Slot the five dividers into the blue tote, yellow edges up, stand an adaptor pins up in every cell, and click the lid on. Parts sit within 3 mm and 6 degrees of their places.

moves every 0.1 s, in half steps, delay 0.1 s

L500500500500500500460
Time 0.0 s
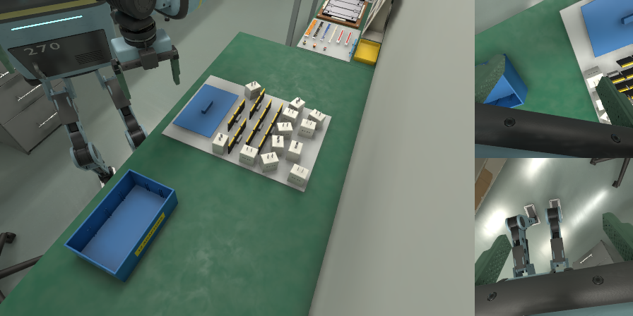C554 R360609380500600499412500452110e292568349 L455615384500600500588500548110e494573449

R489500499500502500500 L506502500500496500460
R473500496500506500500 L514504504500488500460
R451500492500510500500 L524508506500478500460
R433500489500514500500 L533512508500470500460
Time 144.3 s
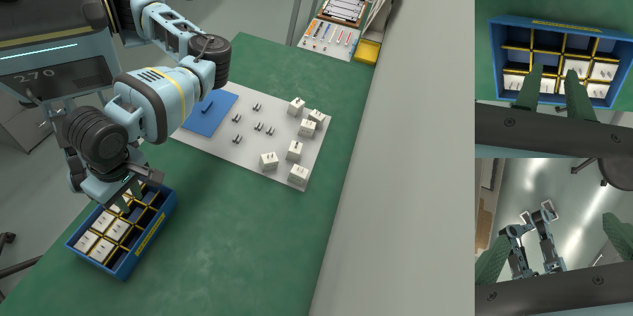C554 R330609344500600499402500482110e259583340 L453639321500600498447498415027e490595388

L588504554503526500500
L589504553501524499500
L589504553500524500500
L588506554500524500500
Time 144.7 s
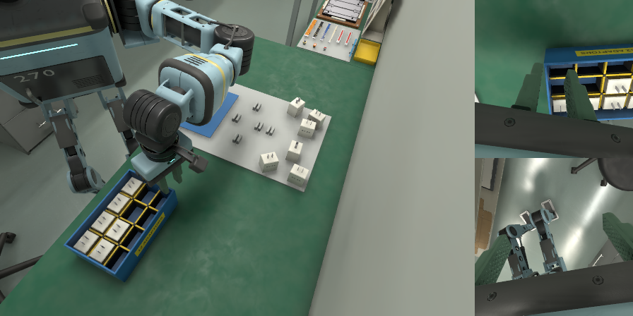C554 R330609344500600499402500482110e259583340 L472639333501600499432500427027e503597403

L588506554501524499500
L588506554501524499500e531498567
L589504553500524500500e528496573
L588504554501524501500
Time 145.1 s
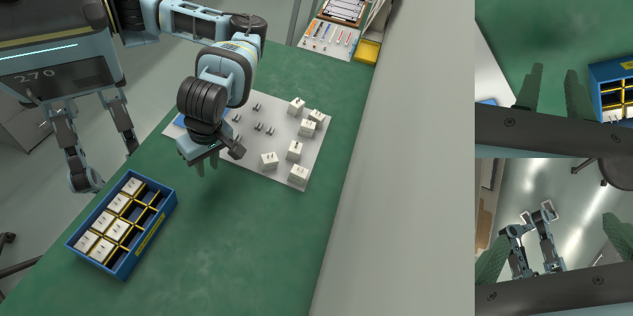C554 R330609344500600499402500482110e259583340 L491641345501600499419500441027e511598419

L591504554501524499500
L589506556501524499500
L588504554500524500500
L585504551500522500500
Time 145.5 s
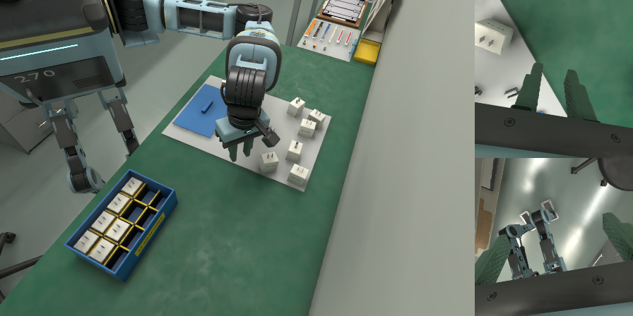C554 R330609344500600499402500482110e259583340 L511642356500600500410500457027e515598433

L577504546501520499500
L559504535501516499500
L540502525500512500500
L521502513500506500500
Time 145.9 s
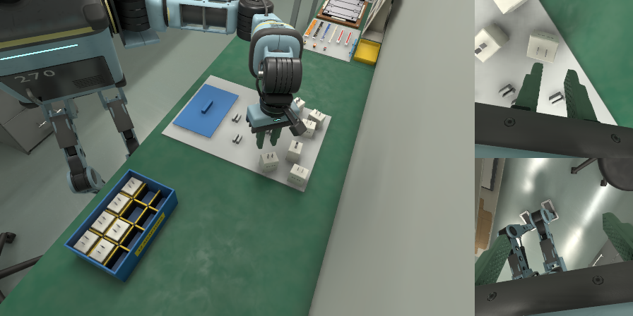C554 R330609344500600499402500482110e259583340 L527643366500600500404500471027e517599442

hold
hold
hold
L502516496
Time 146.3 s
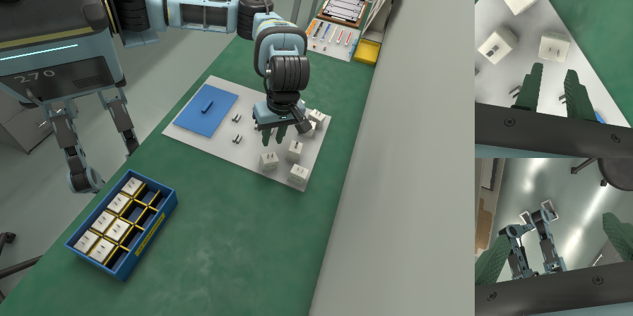C554 R330609344500600499402500482110e259583340 L530643368500600500404500473027e517599443

L502534493
L502550493
L502554493e500510494
L502546496
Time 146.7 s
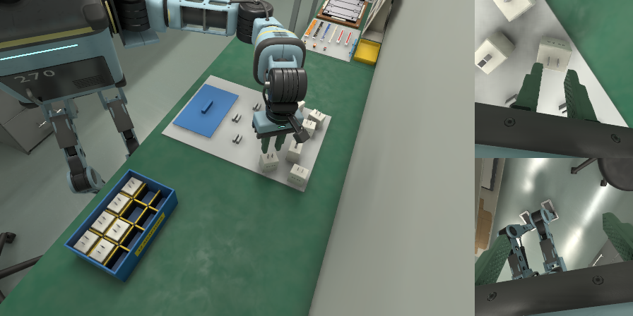C554 R330609344500600499402500482110e259583340 L530651367500600501404500473027e517601443

L500532497
L500518500
hold
hold
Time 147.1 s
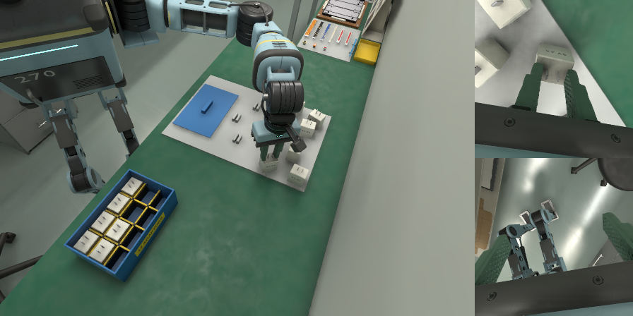C554 R330609344500600499402500482110e259583340 L530657367500600500404500473027e517602442

L500498500500500500473
hold
L500500500
hold
hold
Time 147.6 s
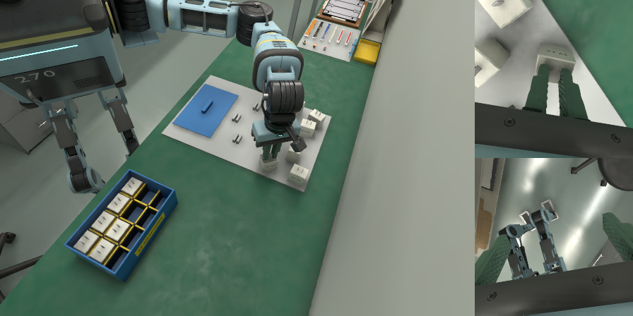C554 R330609344500600499402500482110e259583340 L530657367500600500404500473014e517602442

hold
L500478500
L500452500
L500422500
L494406500
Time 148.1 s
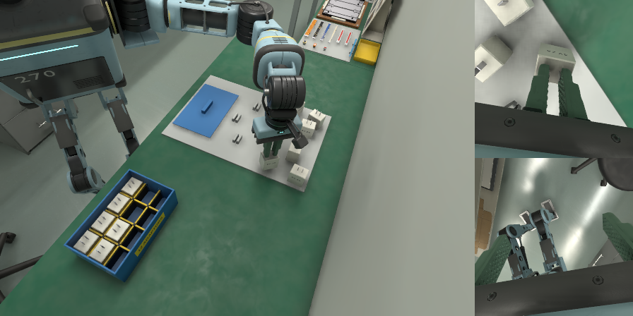C554 R330609344500600499402500482110e259583340 L530652367500600500404500473013e517601442

L471412487500492500500
L444430473500484500500
L422458462501478499500e494482459
L408482456501474501500e492486457
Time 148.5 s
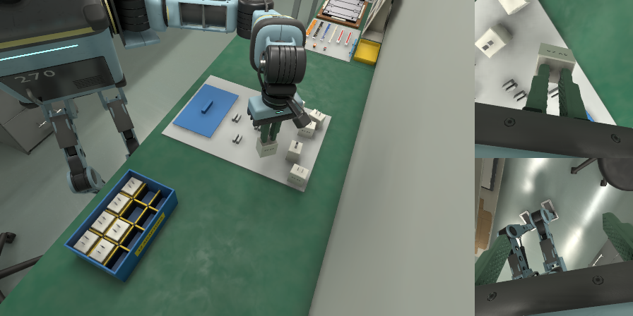C554 R330609344500600499402500482110e259583340 L524634364500600500405500467013e516596439

L402500453501472501500
L401506451500472500500
L401506451500472500500
L401506451499470501500
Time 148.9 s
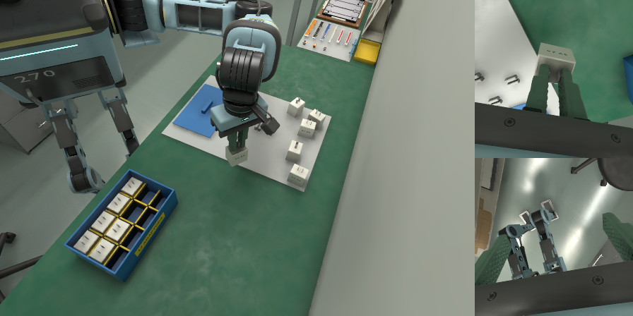C554 R330609344500600499402500482110e259583340 L503632354501600501414501449013e514594428

L402506453499472501500
L402506453500472500500e470492431
L401506451500472500500
L402506453500472500500
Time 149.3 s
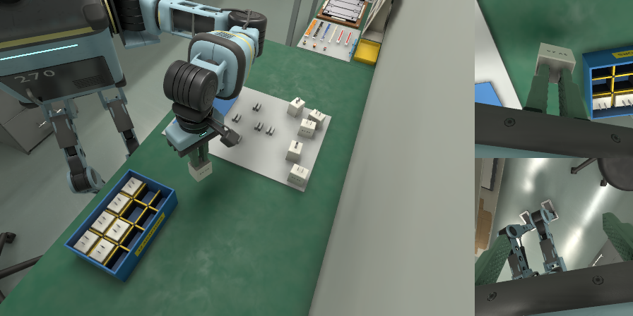C554 R330609344500600499402500482110e259583340 L482634343501600501427501432013e509594413

L402508453500472500500
L403508451499472501500
L406506454499472501500
L412506457500474500500
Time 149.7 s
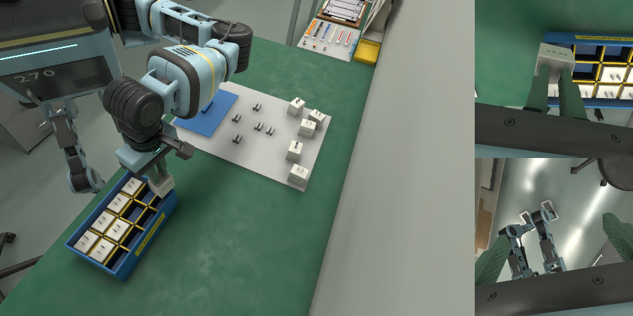C554 R330609344500600499402500482110e259583340 L460635332500600500443501418013e499594398

L431504466500480500500
L454502478500486500500
L476500490
hold
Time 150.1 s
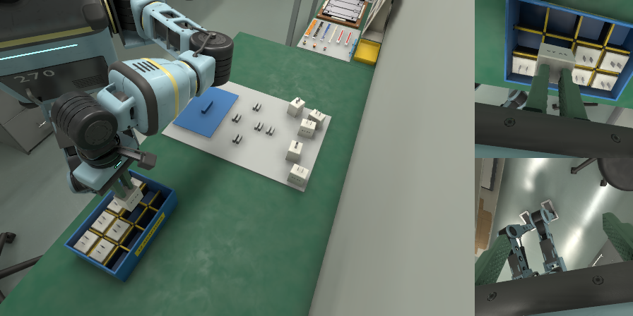C554 R330609344500600499402500482110e259583340 L445636325501600501457501410013e489594387

hold
hold
hold
L503518500499500501500
L503536500496500501500
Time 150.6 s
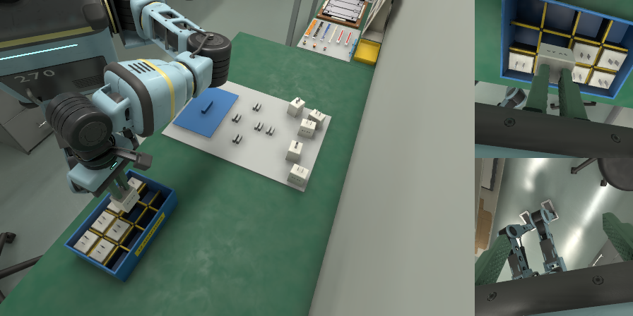C554 R330609344500600499402500482110e259583340 L444636325500600501457501410013e488594386

L503546500
L500550500
L500550500e504518504
L500546500
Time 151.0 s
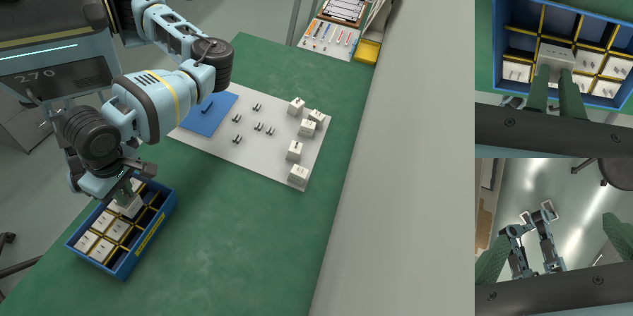C554 R330609344500600499402500482110e259583340 L444645325500600499457499410013e490599387

L500542500
L500540500
L500530500
L501518499
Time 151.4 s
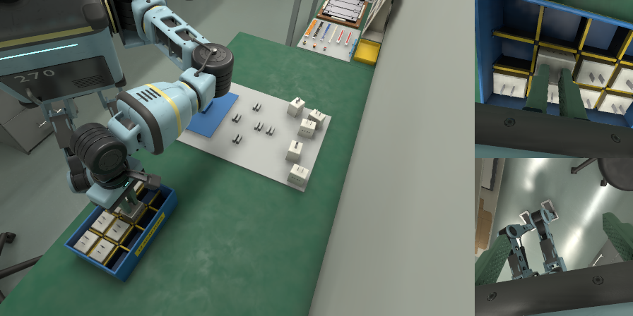C554 R330609344500600499402500482110e259583340 L444655325500600499457499410013e490603388

L500510500
hold
hold
L500502500500500500510
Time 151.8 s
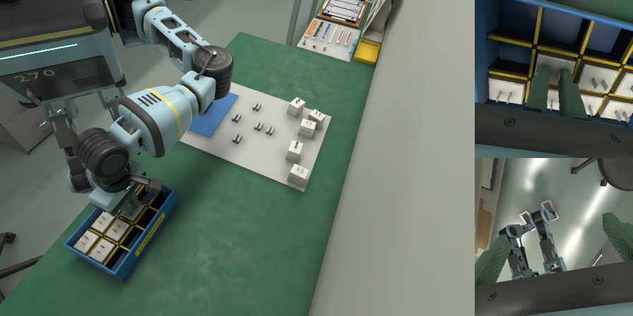C554 R330609344500600499402500482110e259583340 L444657325500600499457499410013e490604388

L500502500500500500507
hold
hold
L500500500
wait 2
L500478500
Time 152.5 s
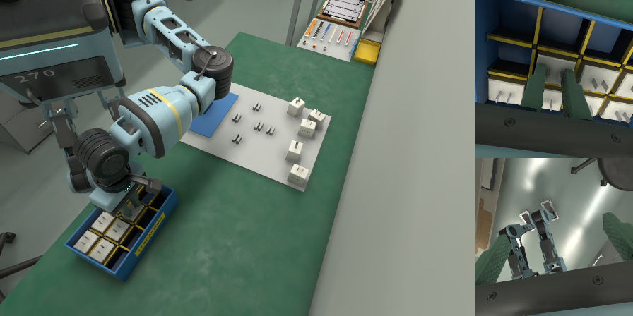C554 R330609344500600499402500482110e259583340 L444658325500600499457499410020e490604388

L501452501
L508428509
L519418517500502500507
L544434541500504500500
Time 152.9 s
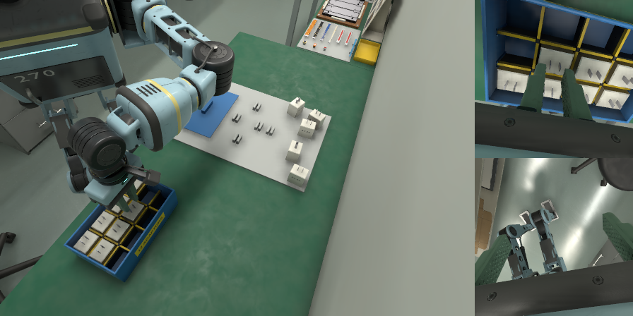C554 R330609344500600499402500482110e259583340 L445649325500600499457499410020e491600388

L567460561500506500500
L581484570501506501500
L582496571503506500500
L582502574501506499500
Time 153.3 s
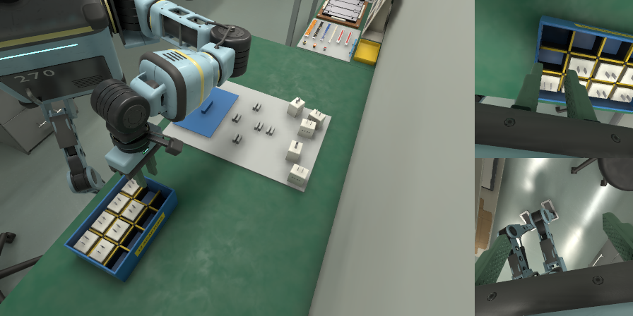C554 R330609344500600499402500482110e259583340 L458638337500600498454498411027e501596400

L582502574500508500500e549498594
L583504573501508501500
L582502571501506499500
L580504572501506499500
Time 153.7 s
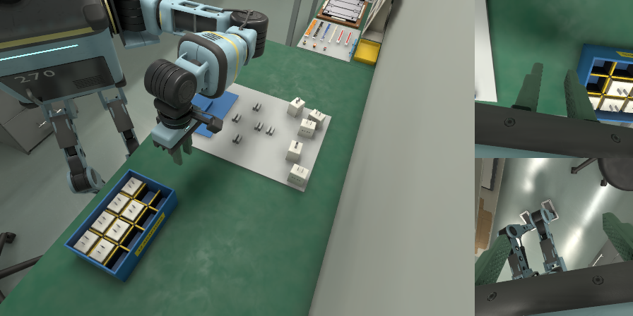C554 R330609344500600499402500482110e259583340 L476639353499600499449499414027e512596421

L582504574501508499500
L582504574503508500500
L582502571503506500500
L582502571500506500500
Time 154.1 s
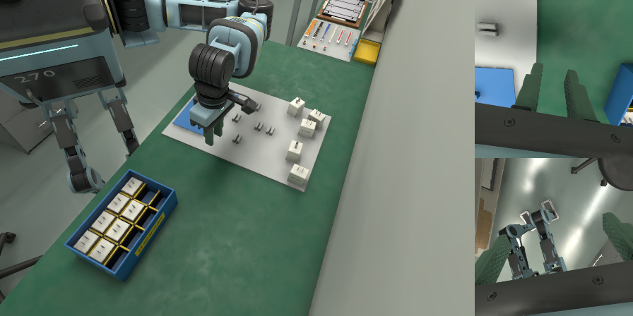C554 R330609344500600499402500482110e259583340 L494640369500600499444500417027e517598442

L582502571500506500500
L582504574500506500500
L580504572501508499500
L582502571501508499500
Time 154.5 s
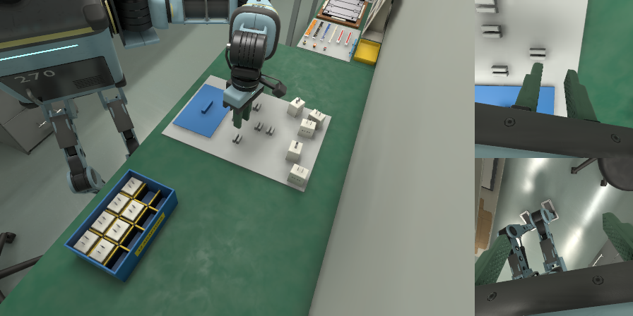C554 R330609344500600499402500482110e259583340 L512640384499600500441499420027e516598461

L582502571501506499500
L583504573500506500500
L583504573500508500500
L580502572501508499500
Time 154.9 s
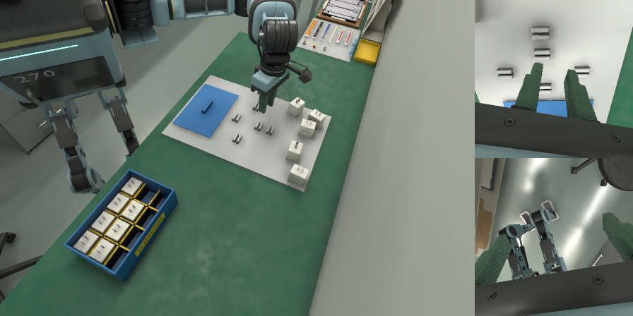C554 R330609344500600499402500482110e259583340 L530641400500600500436500423027e513598475

L580502572501506499500
L578502570500506500500
L572504564500506500500
L557502548500504497500
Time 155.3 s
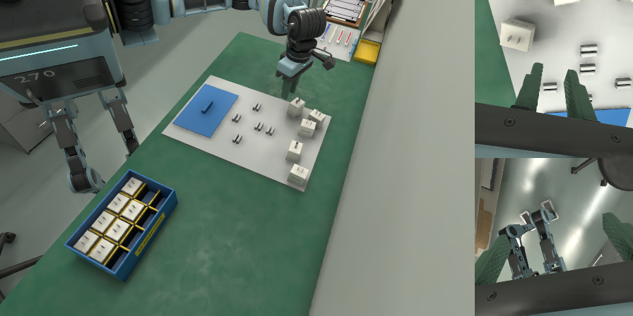C554 R330609344500600499402500482110e259583340 L547641416499600500432500426027e510597482

L539502532500504497500
L519500517
L506500506
hold
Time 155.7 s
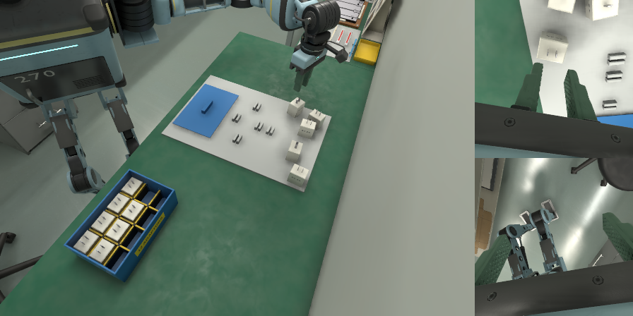C554 R330609344500600499402500482110e259583340 L556642424500600500430500429027e509597484

hold
L501518499
L503538500
L503552500
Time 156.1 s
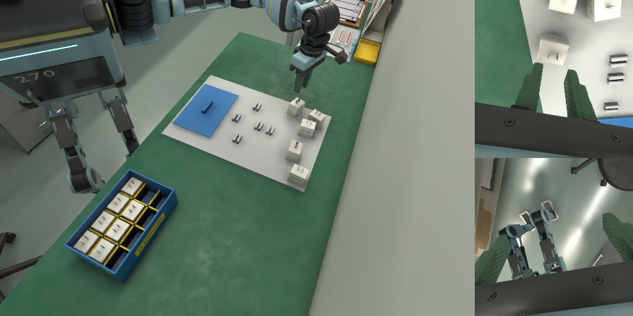C554 R330609344500600499402500482110e259583340 L556644424500600501430501428027e509597484

L503556500
L501548499
L501534499
L501518499
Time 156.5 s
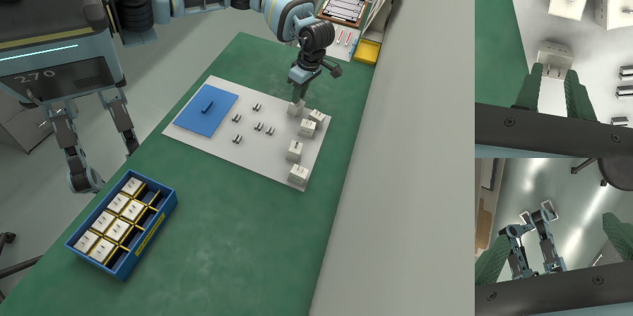C554 R330609344500600499402500482110e259583340 L557655424500600501430501428027e509597484

L500506500
hold
L500498500500500500473
hold
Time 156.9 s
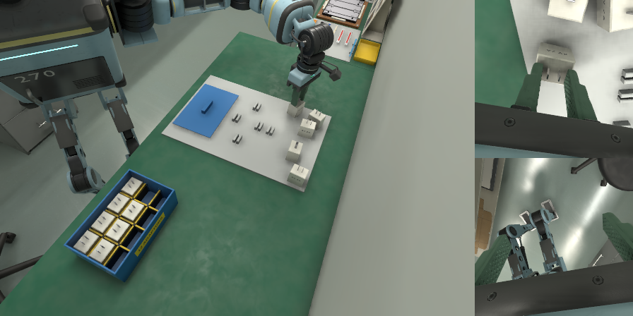C554 R330609344500600499402500482110e259583340 L557657424500600500430501428027e509597484

hold
hold
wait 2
L500480500
L500454500
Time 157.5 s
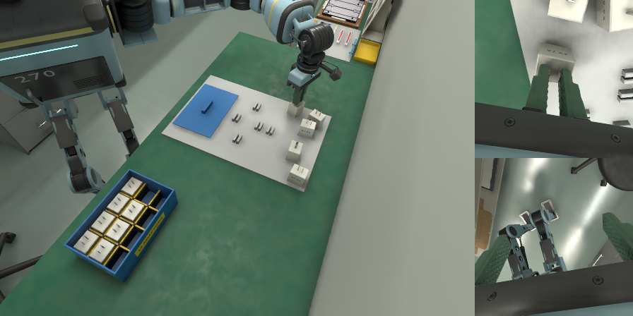C554 R330609344500600499402500482110e259583340 L557657424500600501430501428013e509597484

L499426501
L496410498
L479412484500498500500
L457428467501496501500
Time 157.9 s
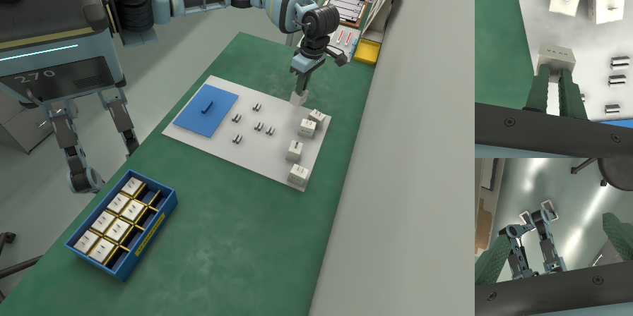C554 R330609344500600499402500482110e259583340 L557642424501600500430500428013e509596484

L436454448501494501500
L424480438500492500500
L418496435500492500500
L417502433500494500500
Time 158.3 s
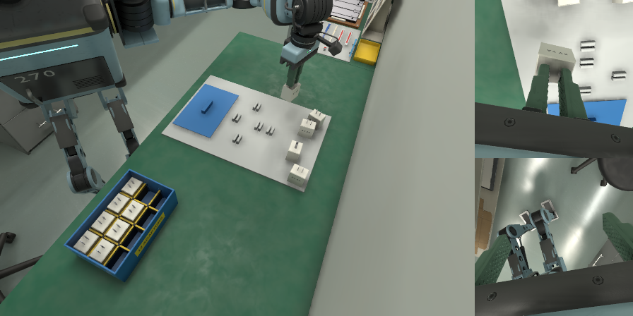C554 R330609344500600499402500482110e259583340 L544631414501600501433501425013e511596480

L417504433500494503500
L417504433500492503500
L417504433500492500500e517504448
L418506435500494500500e515498441
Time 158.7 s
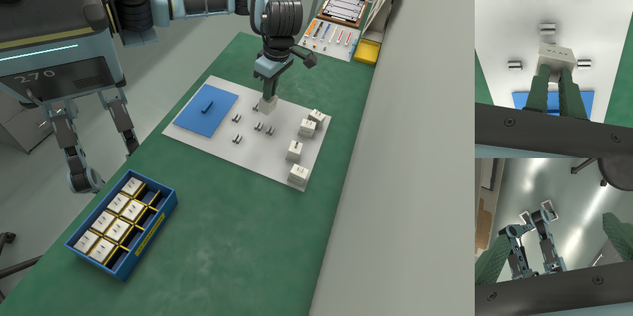C554 R330609344500600499402500482110e259583340 L526632399500600501438501422013e514598472

L418504432499494501500
L418504432499492501500
L417504433500492500500
L418504435500492500500
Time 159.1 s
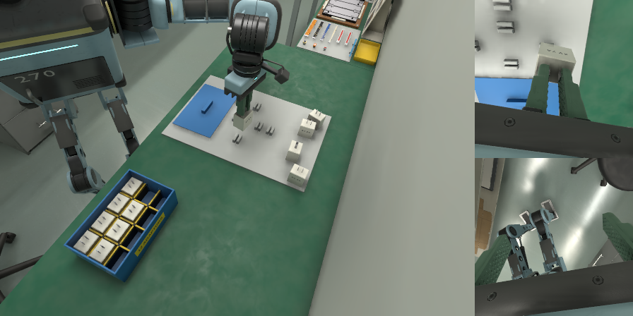C554 R330609344500600499402500482110e259583340 L508633384500600500442500419013e516599458

L418504435500494500500
L419506433499494501500
L418506432499492501500e488500409
L417504433500492500500e484490411
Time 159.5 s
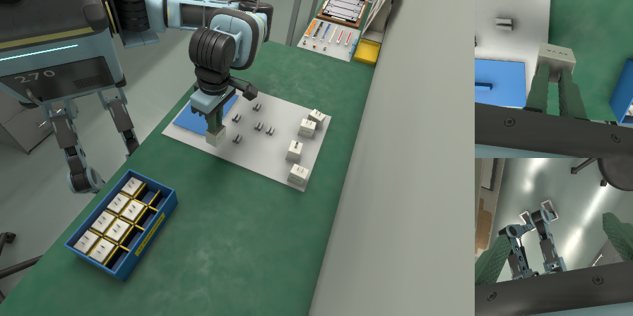C554 R330609344500600499402500482110e259583340 L490634370501600500446501416013e516600439

L417502433500494500500e477482409
L417504433499494501500e471484412
L419504433499492501500
L419504433500492500500
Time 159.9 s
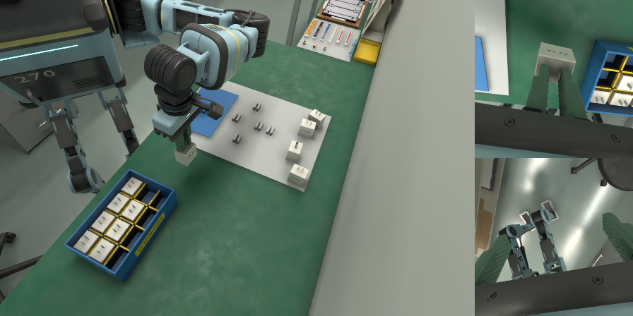C554 R330609344500600499402500482110e259583340 L472635355500600501451501413013e511598419

L419504436500494500500e454480417
L425504442500494500500e453474428
L446500455499494501500e463482450
L462500469
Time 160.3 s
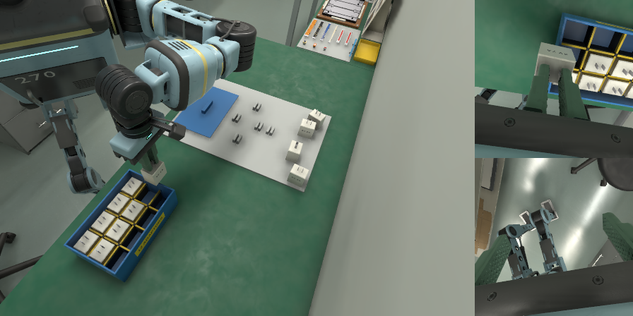C554 R330609344500600499402500482110e259583339 L455636341501600501456501410013e501594401

L482502484
hold
L500500500
hold
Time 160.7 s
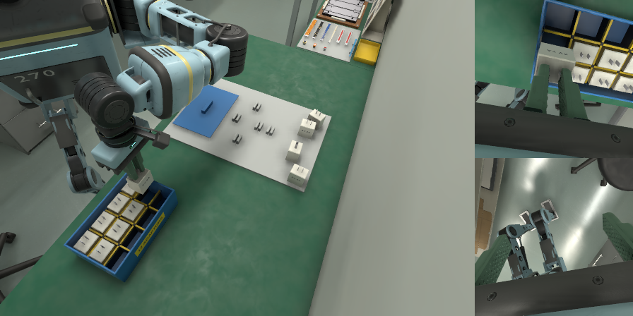C554 R330609344500600499402500482110e259583340 L450636337500600500457500410013e498594396

hold
hold
L501516499499500499500
L501534499
L501546501
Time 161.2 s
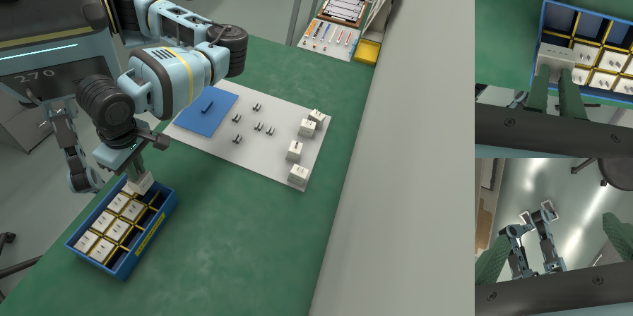C554 R330609344500600499402500482110e259583340 L450639337501600500457500410013e498594396

L500548500
L500548500
L500546500
L500542500
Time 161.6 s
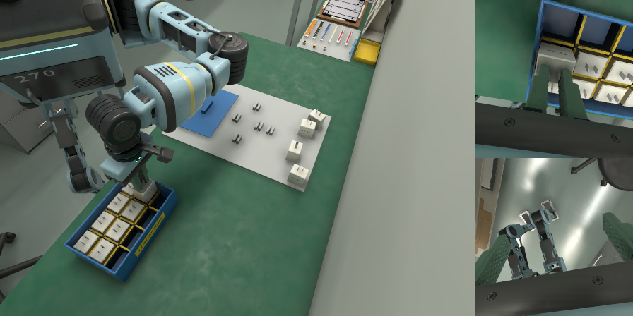C554 R330609344500600499402500482110e259583340 L450649337500600500457500410013e498600397

L500538500
L500530500
L500520500
hold
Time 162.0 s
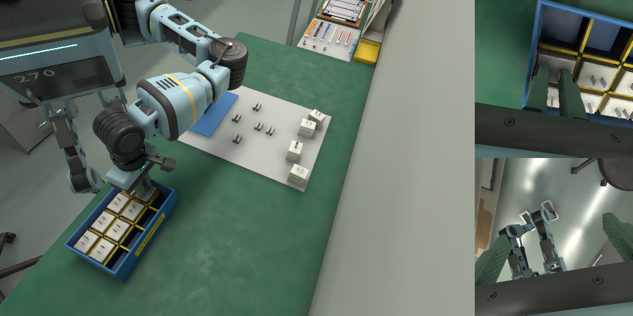C554 R330609344500600499402500482110e259583340 L450657337501600500457500410013e498604397

hold
L500502500500498500510
L500502500500498500507
hold
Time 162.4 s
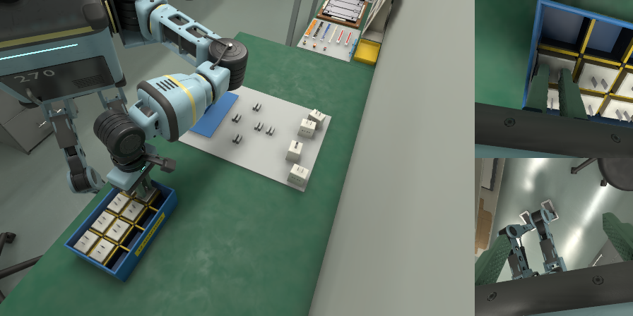C554 R330609344500600499402500482110e259583340 L450657337500600500457500409020e498604397

hold
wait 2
L500478500
L501454499
L508432503
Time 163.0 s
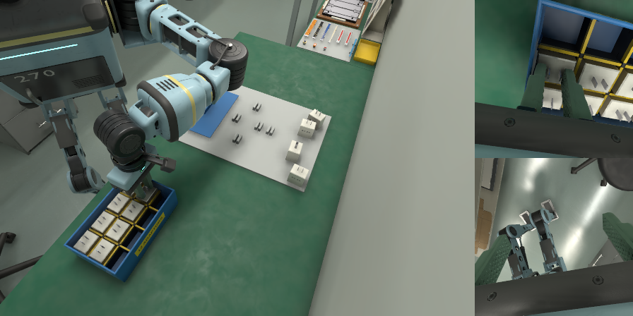C554 R330609344500600499402500482110e259583340 L450656337501600500458500409020e498604397

L520424509500500500507
L549436522
L579462533
L593484539500498500500e542490567
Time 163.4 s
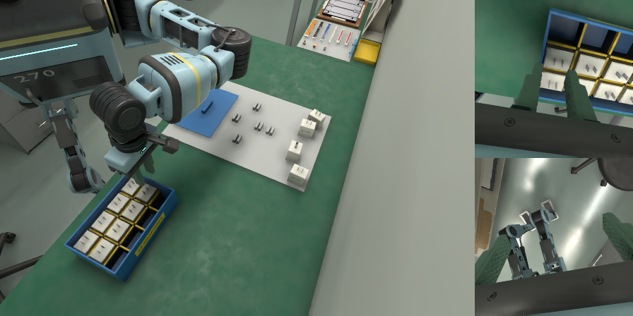C554 R330609344500600499402500482110e259583340 L455641339501600499458500409027e501597400

L595494539e540496570
L597500540e535502571
L597504540501498499500e531504573
L597506540e525500570
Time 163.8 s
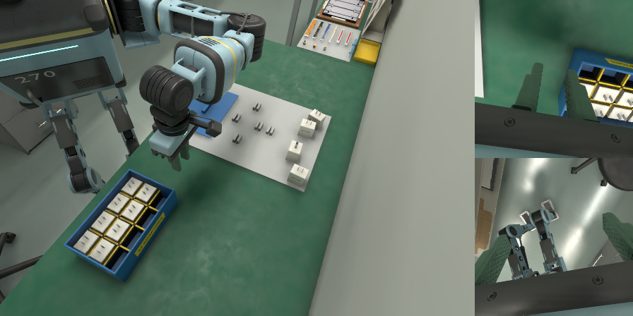C554 R330609344500600499402500482110e259583339 L476639348500600499458499409027e510596416

L595506539500498500500
L595506539
L597506540500498500500
L597504540
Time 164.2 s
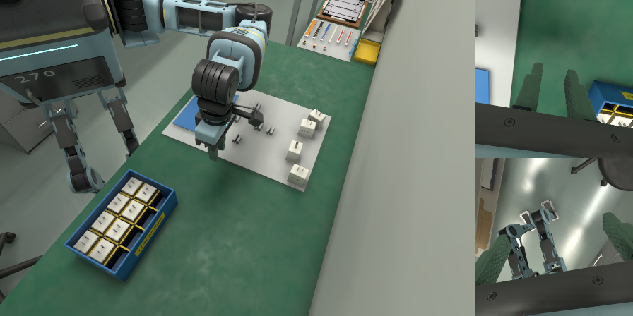C554 R330609344500600499402500482110e259583340 L497640356500600499460500409027e515597431

L595504539501498499500
L595504539501498499500
L595504539500498500500
L595504539500498500500
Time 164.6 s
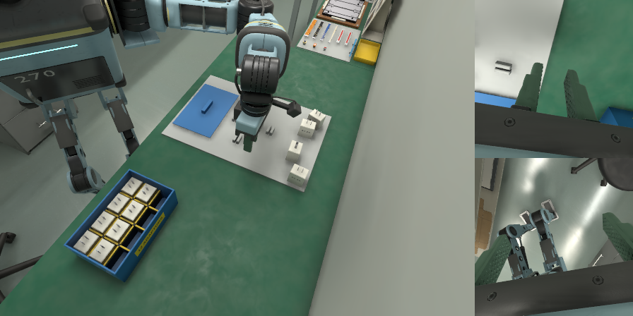C554 R330609344500600499402500482110e259583340 L518641365500600500461500408027e517598441

L595506539e501494527
L591506537500498500500
L584504536
L566504528501498499500
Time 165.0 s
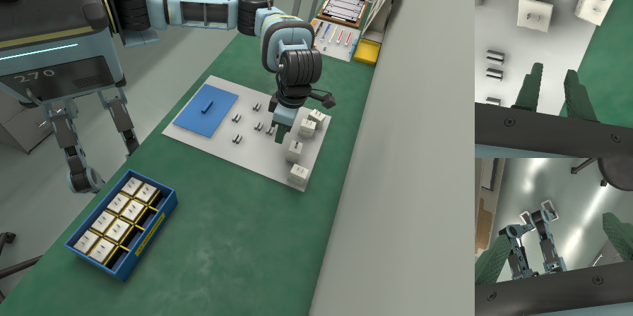C554 R330609344500600499402500482110e259583340 L538642374500600500462500407027e517597447

L543502517
L521500508
hold
hold
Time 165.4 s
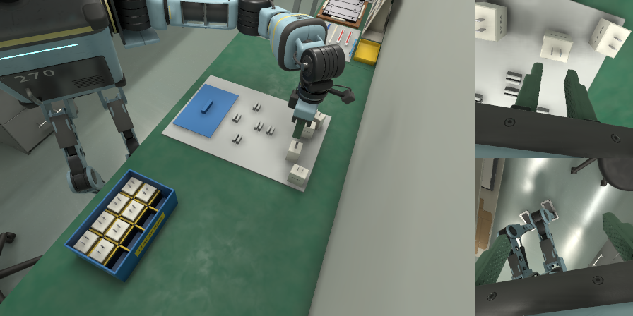C554 R330609344500600499402500482110e259583340 L549643378500600501463501407027e517598447

hold
L503516497
L506536494
L504550493
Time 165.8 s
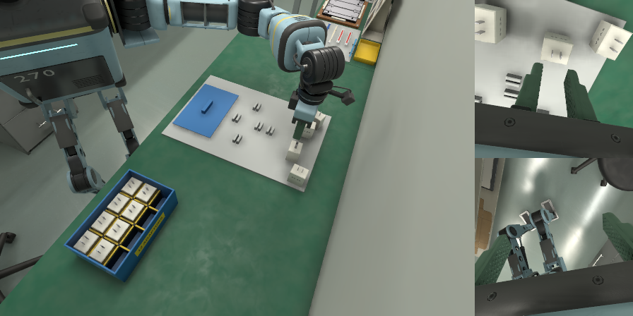C554 R330609344500600499402500482110e259583340 L549645378500600501463501407027e517598447

L504554496
L503546497
L500532500
L500516500
